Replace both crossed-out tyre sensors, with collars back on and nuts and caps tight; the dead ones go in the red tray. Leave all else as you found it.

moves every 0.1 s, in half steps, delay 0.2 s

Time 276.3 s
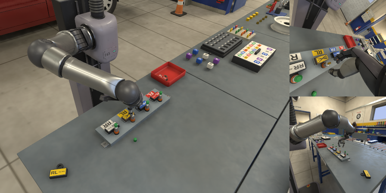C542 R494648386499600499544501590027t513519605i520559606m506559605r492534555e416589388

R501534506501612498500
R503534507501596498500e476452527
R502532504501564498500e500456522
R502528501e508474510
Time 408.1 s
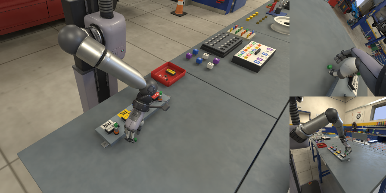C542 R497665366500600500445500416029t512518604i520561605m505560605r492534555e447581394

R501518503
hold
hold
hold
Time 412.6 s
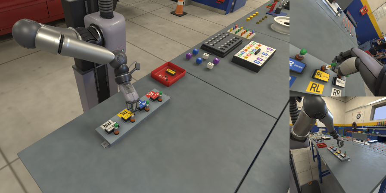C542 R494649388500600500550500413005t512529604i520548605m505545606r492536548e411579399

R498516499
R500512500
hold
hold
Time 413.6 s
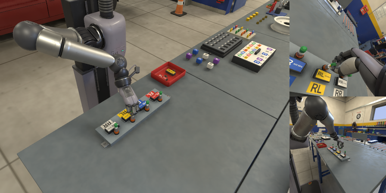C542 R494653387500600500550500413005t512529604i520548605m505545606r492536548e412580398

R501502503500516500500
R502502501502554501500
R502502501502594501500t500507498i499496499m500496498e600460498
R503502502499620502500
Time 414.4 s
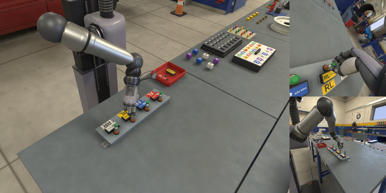C542 R494654387500600500466500406005t512529604i520548605m505545605r492536548e437572398

R503502502500636500500
R503502502499636502500
R503502502499636502500
R503502502500636500500
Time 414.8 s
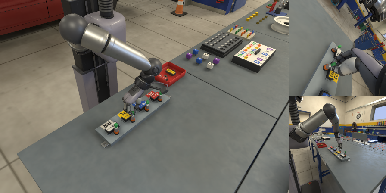C542 R494654388500600500405500470005t512529604i520548605m505545605r492536547e450574399

R503502499500636500500
R501502498500636500500
R501500498500638500500
R501500498501638498500
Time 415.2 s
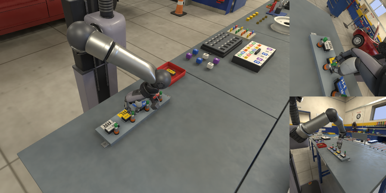C542 R494654388500600499413500549004t513529604i520548605m505545605r492536547e452579396

R501502498501638498500e423536467
R501502498501636498500e398548464
R499502497500636500500e384546471
R499500497500638500500e375542485
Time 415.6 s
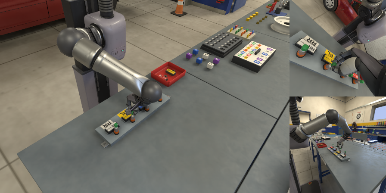C542 R494654388500600499476501597004t513529604i520548605m505545605r492536547e441584391

R500500500500638500500
R500500500501638498500
R500500500501636498500
R500502500501636498500
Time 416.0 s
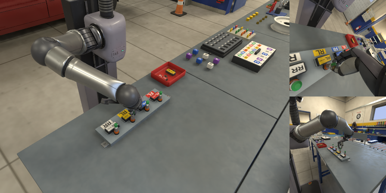C542 R494654387499600499556501583004t513529604i520548605m505545605r492536547e420589391

R499502502502628497500e410502535
R501500503501590496500
R502500504501548496500
hold
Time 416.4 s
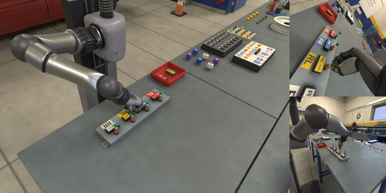C542 R494654387500600500595500530004t513530604i520548605m505545605r492536547e405589396

R502500501
hold
hold
R502500501500498500500t500506498i500497499m500497498
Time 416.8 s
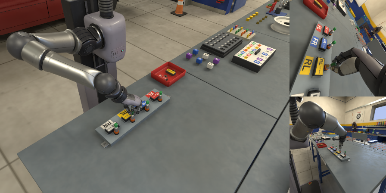C542 R494654387500600500596500527004t513529604i520548605m505545605r492536547e404589397

R502500501500494500500t500502500i500499500m500499500
R502500501500488500500t500499500i500501500m500501500
R502500501500476500500t500498500i500502500m500502500
R502502501499442502500t500497500i500504500m500504500
R502502501499406502500t500496500i500505500m500505500
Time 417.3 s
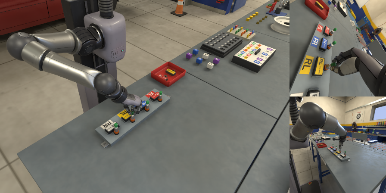C542 R494654387500600500595500531007t513528605i520549606m505546605r492536547e404590396

R501500503500380500500t500495500i500506500m500511500r500499504
R502498504501368498500t500497500i500504500
R502496504501366498500m500505500r500499505
R504498505501364498500r500499505
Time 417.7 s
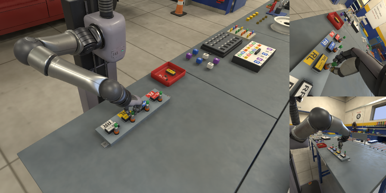C542 R494654387499600499556501583020t513523605i520556605m505555605r492535550e417591391

R502498504500366500500
R502498504500366500500
R501498503500366500500
R501498503500366500500
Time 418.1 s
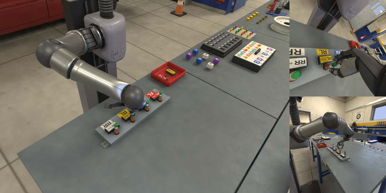C542 R494654387500600500478500598021t513523605i520556606m505556605r492534555e436590389

R501498503499366502500
R501498503499368502500
R501496503500368500500e538454529
R499496502500368500500e525444531
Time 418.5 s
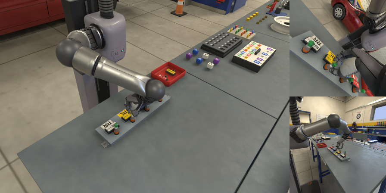C542 R494654387500600500414500551021t513523605i520556606m505556605r492534555e448588391

R499496502500366500500
R498498503499366502500
R501498503500366500500
R501498503500366500500
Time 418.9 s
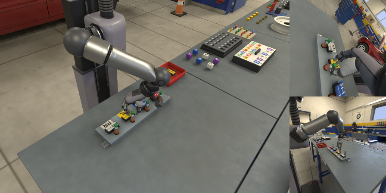C542 R494654387500600500404500473021t513523605i520556606m505556605r492534555e449579395

R501498503500368500500
R501498503500368500500
R501498503500368500500
R501498503500366500500
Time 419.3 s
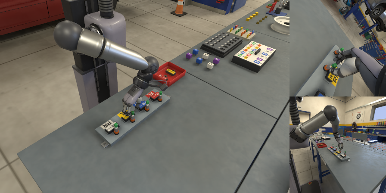C542 R494654387500600500445500417021t513523605i520556606m505556605r492534555e438577395

R501498503498366499500e366550493
R502498504498374499500e365574495
R502498504498412499500
R501498503497454501500
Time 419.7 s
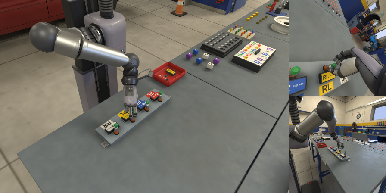C542 R494654387500600501531501405021t513523605i520556606m505556605r492534555e417584394

hold
hold
hold
R500500500500502500500t500505500i500495500m500496500
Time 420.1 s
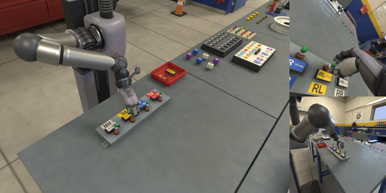C542 R494653388500600500550500413021t513523605i520556606m505556605r492534555e410588394

Ri500494500m500495500
R502500501500504500500t500505500i500494500m500495500
R502498501500504500500t500505500i500494500m500495500
R502498501500506500500t500505500i500494500m500495500
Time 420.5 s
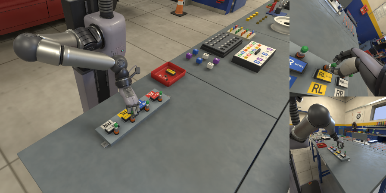C542 R494654387500600500549500413013t513526605i520552606m505553605r492534555e411588394

R502498501500506500500t500505500i500494500m500495500
R502500501500508500500t500502499i499498499m500499499
R501500503500514500500t501507497i499497498m500498498
R499500502500550500500t501512496i499496498m500497498r500500498
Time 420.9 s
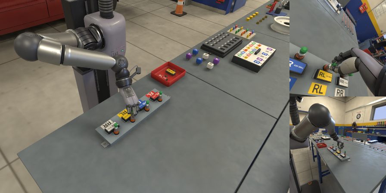C542 R494653387500600500546500411006t513528605i521547606m505548606r492534555e412587394

R500498500500592500500t501512496i499495498m500496498
R502498501500620500500t501510497r500500497
R503500502499632502500i498494498
R503500502499634502500m500495498r500500498
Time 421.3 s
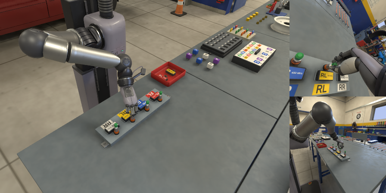C542 R494654387500600501502500400004t512531604i520547606m505549605r492534553e425580394

R501500503499634502500t502509497r500500498
R501498503500634500500e579512501
R501498503500634500500r500500498
R501500503500634500500
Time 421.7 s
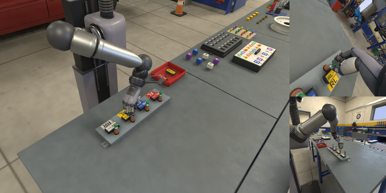C542 R494654387500600500429500430004t512530604i520547606m505548605r492534550e444578395

R501500503500634500500r500501498
R501500503499632502500
R501498503499632502500
R501498503500634500500
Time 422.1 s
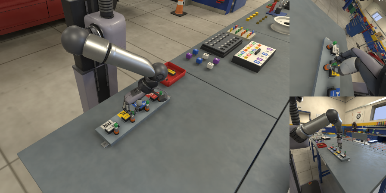C542 R494654387500600500400500504004t512530604i520547606m506548605r492535548e450582394

R501498503500634500500t503510497i499495498r500501499
R499498502500634500500
R499498502500634500500
R501498503500634500500
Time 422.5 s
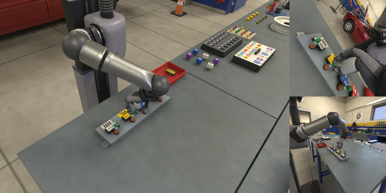C542 R494654387500600500427500568004t512530604i520547605m506548605r492535548e446585392

R501498503500634500500e400522487
R501498503500634500500t502508497i499495498m499496498r499501499
R501498503500634500500t502507498i499496499m499497499
R501498503500634500500
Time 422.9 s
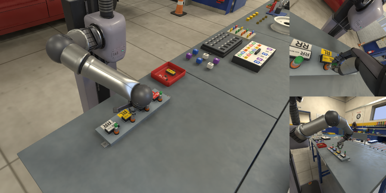C542 R494654387500600499499501600004t513530604i520547605m506548605r492536547e430588390

R501498503502632501500t502508497i499495498
R501498503501630498500t502509497i499494498m500496498e396510531
R502498504501624498500e414504533
R504498505502590497500
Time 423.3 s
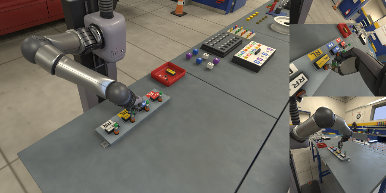C542 R494654387499600499578501562004t513531604i521547605m505548605r491537546e411589394

R505498503502548497500i498494498
hold
hold
hold
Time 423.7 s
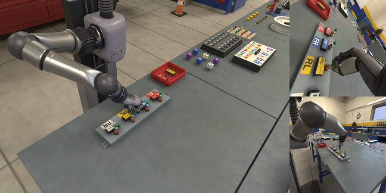C542 R494654388501600500596499527004t513531604i521547606m505548605r491537546e404588397

hold
hold
hold
R500500500
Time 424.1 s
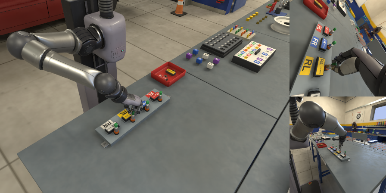C542 R494654388501600500596499527004t513531604i520547606m505548605r491537546e404588397

hold
hold
hold
R502500501499498502500t501505499i499497499m500498500
R502500501499496502500t500501500i500499500m500499500
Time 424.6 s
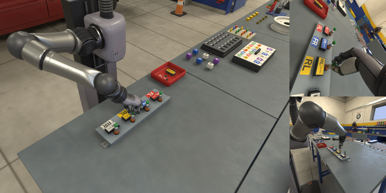C542 R494654387501600500596499527004t513531604i520547606m505548605r491537546e404588397

R502500501500490500500t500499500i500501500m500501500
R502500501500476500500t500498500i500503500m500503500
R500500500500442500500t500497500i500504500m500504500
R502500501499404502500t500494500i500509500m500507500r500499502
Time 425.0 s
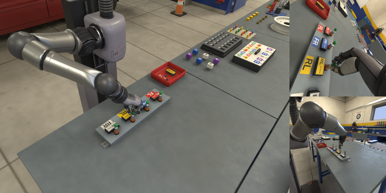C542 R494654387500600500594500533007t512529604i521548606m505549605r491537546e404589396

R502498501500378500500t500494500r500499504
R503498502501368498500t500496500i499505500
R503498502501366498500i499501499r500499504
R502498504501366498500r501499504
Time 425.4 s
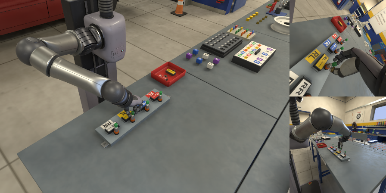C542 R494654387500600500547501588021t512523605i520557606m505556605r491536550e417591391

R502498504500366500500m501500500r501499504
R501498503500366500500r500499503
R501498503500366500500r500499502
R501498503500366500500
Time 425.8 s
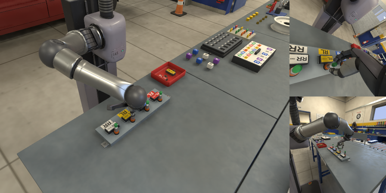C542 R494654387500600500468501595021t512522605i520556605m506556605r492534554e436590389

R501498503500366500500r500500501
R501498503499366502500
R501498503499368502500e536460525
R501496503499368502500e526444533
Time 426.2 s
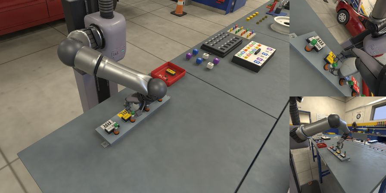C542 R494654387501600500414500551021t512522605i520556605m506556605r492534555e447588391

R499496502500368500500
R499498502500366500500
R499498502500366500500
R501498503500366500500
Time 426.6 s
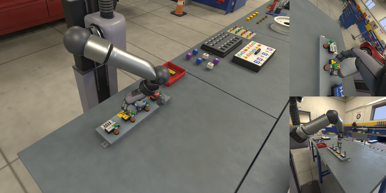C542 R494654387500600500404500473021t512522605i520556605m506556605r492534556e449580395

R501498503500368500500
R501498503500368500500
R501498503499368502500
R501498503500366500500
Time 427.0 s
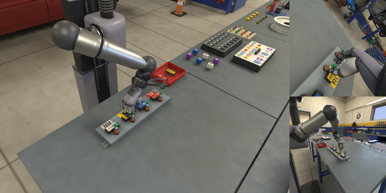C542 R494654387500600500453501412021t512522605i520556605m506556605r492534556e438577395

R502498504500366500500
R502498504498374499500e365570495
R502498504497412498500
R501498503497454501500
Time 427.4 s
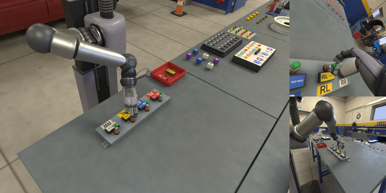C542 R494654387500600501538501408021t512522605i520556605m506556605r492534556e417583394

hold
hold
R502500501500500500500
hold
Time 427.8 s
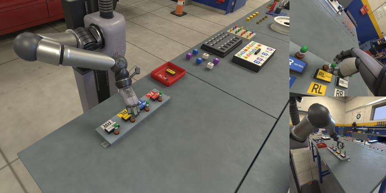C542 R494654387500600500550500413021t512522605i520556605m506556605r492534556e411588394

hold
R502498501500502500500t500505500i500497500m500496500
Rm500495500
R501498503500504500500t500505500i500497500
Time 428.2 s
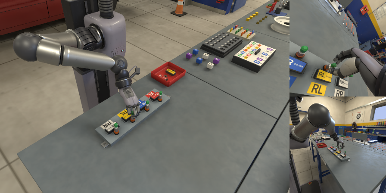C542 R494654387500600500549500413017t512524605i520555605m506554605r492534556e411588394

R501500503500504500500t500505500i500496500m500495500
R501500503500504500500t500505500m500495500
R502500501500506500500t500505500i500496500m500495500
R502498501500508500500t500500499i500496501m499500500
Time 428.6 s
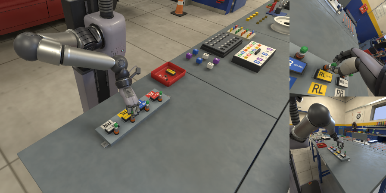C542 R494654387500600500547500412009t512529605i520551605m506549606r492534556e411587394

R502498501500516500500t500500499i500496500
R500500500500552500500i500495500
R500500500500592500500t501504499i500498499m500498499
R502500501499620502500t501509498i500498499m500496499r500500498
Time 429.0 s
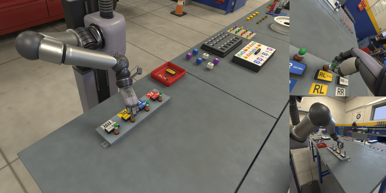C542 R494654387500600500529500404008t512527605i520547606m505549605r492534556e415585394

R503500502499630502500
R502500504500634500500t501508498i499497499m500497499r500500497
R501498503500634500500t502508498i499495498m500496498
R501498503500634500500r500500498e579512501
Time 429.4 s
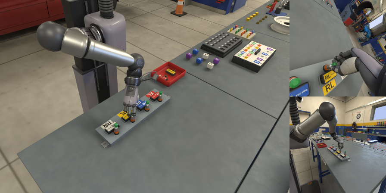C542 R494654387500600500463500407005t512530604i520548605m505548605r492534554e436577395

R501498503499634502500t502510497m500496498r500500498
R502500504499634502500r500500498
R501500503499634502500r500500498
R501500503500632500500r500500498
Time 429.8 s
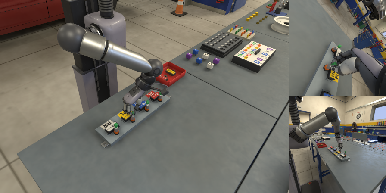C542 R494654387500600500407500464004t512530604i521547605m505547605r492534551e448580395

R499498502500632500500
R499498502500634500500r500501498
R501498503500634500500
R501498503500634500500
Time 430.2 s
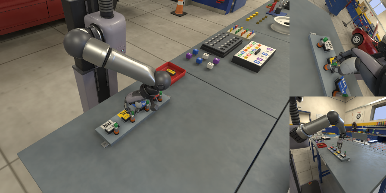C542 R494654387500600500410500543004t512530604i521547605m505547605r492534549e450584393

R501498503500634500500
R499498502500634500500t502509497i498495498r500501499
R501498503500634500500e400522487
R501498503500634500500t502508497r500501499
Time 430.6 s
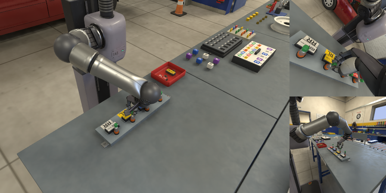C542 R494654387500600500479501598004t512530604i520548605m505547605r492535547e440586391

R501498503502634501500t502507498i499496499
R501498503502634501500
R501498503500632500500t502508498i499495499
R501498503500632500500t501509497i499494498e394510531
